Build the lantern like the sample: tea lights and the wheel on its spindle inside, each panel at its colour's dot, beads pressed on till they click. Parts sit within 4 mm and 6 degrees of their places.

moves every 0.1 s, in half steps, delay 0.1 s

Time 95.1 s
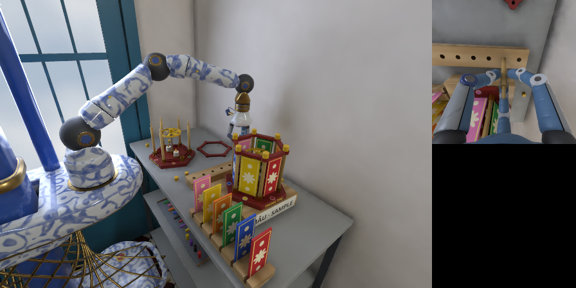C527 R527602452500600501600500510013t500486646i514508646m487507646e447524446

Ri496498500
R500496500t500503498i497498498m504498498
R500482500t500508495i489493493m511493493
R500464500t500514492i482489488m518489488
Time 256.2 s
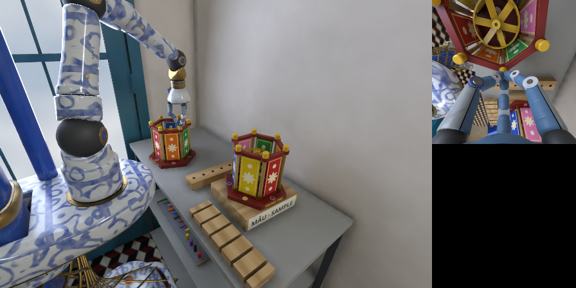C527 R462583460500600501600500507000t500494647i506504647m495504647e418480404

R498530501t500507497i491495495m508495495
hold
R500526500
R501506502
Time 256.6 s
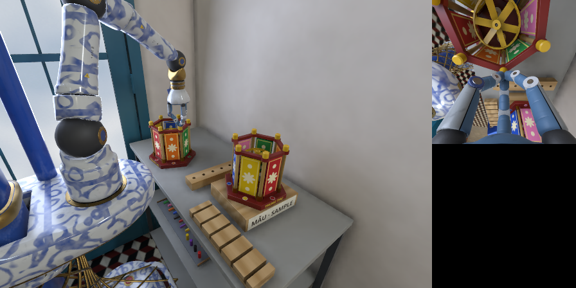C527 R462583460500600501600500507000t500494647i506504647m494504646e418480404

R494484499
R461478492
R424482479t500508496i490493494m510493494
R408496477t500509495i489493493m511493493
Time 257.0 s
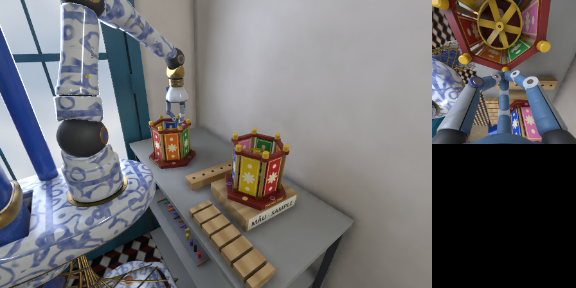C527 R460581460499600500600501507000t500494647i506504647m494504647e417479400

R413504480i488492493m512492493
R449504488t500510494i487492492m513492492
Rt500511494i486491491m514491491
R500500500t500512493i485491490m515491490
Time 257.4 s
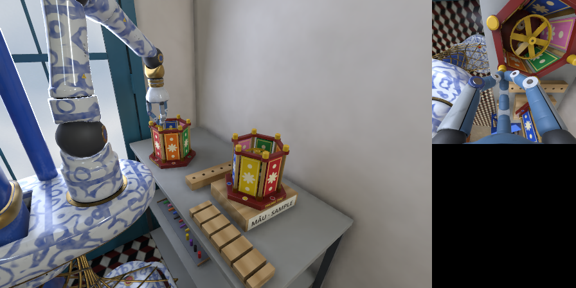C527 R441580455500600501600500507000t500494647i506504647m494504647e415475390

Rt500506497i492495496m508495496
R500502500t500504498i495497497m505497497
R500508500t500504498
R500514500
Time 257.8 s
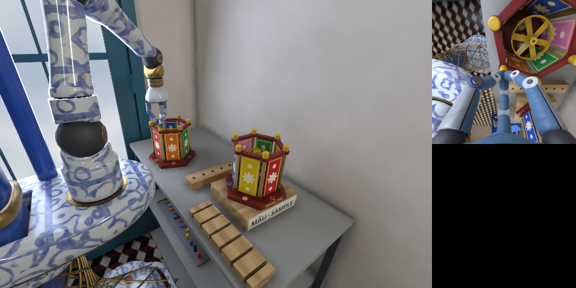C527 R441580455499600500600501507000t500493647i506504648m494504647e415475390

R500518500
R500522500
R500524500t500506497i492495496m508496496
R500528500t500507496i491495495m509495496
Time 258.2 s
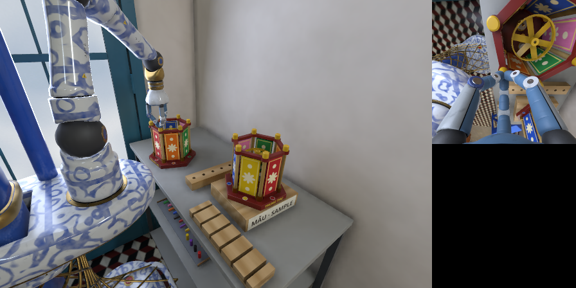C527 R441583455499600501600501507000t500493647i507504647m494504647e415476392

Ri490494495
R499524498
R499504498m509495496
R495484504
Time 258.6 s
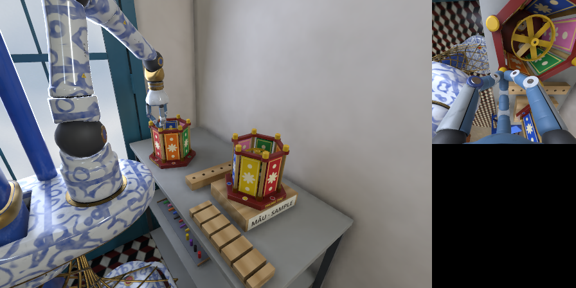C527 R441583455499600501600501506000t500492647i507503647m494503646e415476392

R473478530t500508497e484502509
R446482555t500509496i490495494m510494494
R433496570i489494493m511494494
R439506566t500510495i488493492m512493493
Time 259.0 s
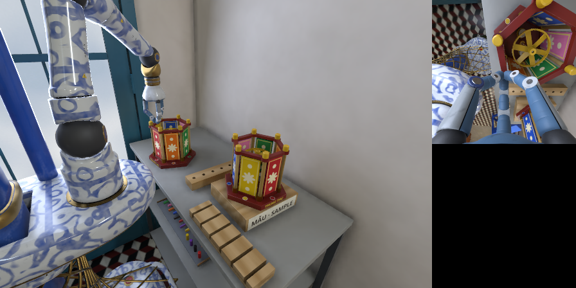C527 R435580461499600500600501507000t500493647i506503647m494503647e412477394

R463512540t500511494i487492491m513492492
R488514514t500512494i486492491m514492491
R500518500t500512493i485491490m515491490
R502522499t500506497i493496496m507496496
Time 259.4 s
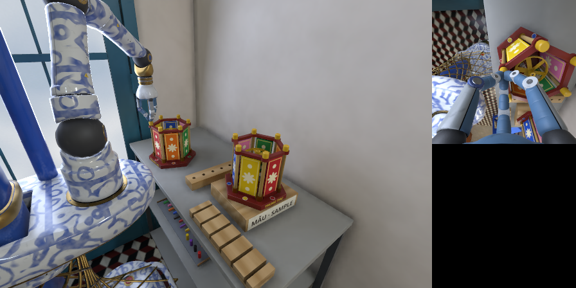C527 R426582471500600500600500507000t500493647i506503647m494503647e408480402

R502524499i492496496m508496496
R502528499t500507497i491495495m508495496
R499528498
R499524498
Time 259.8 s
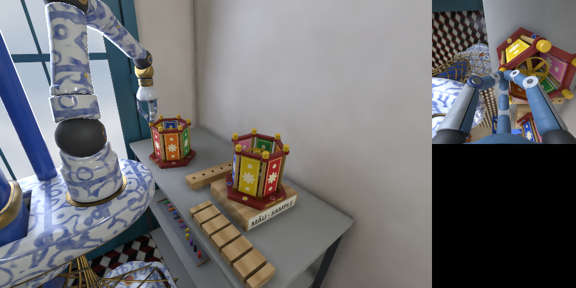C527 R426583471499600501600501507000t500492647i507503647m495503646e408480403

R502504499
R504484505
R513478538t500508496
R524482572t500509496i489494494m510494494
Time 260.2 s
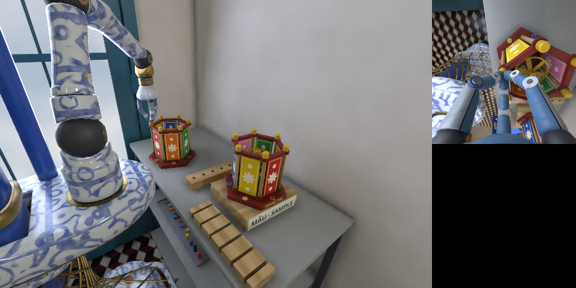C527 R426582471499600500600501507000t500493647i506503647m494503647e408480402

R527496592t500510495i488494493m511494493
R525506586i487493492m512493492
R516512551t500511494i486492491m513492492
R506516515t500512493i485491490m514492491
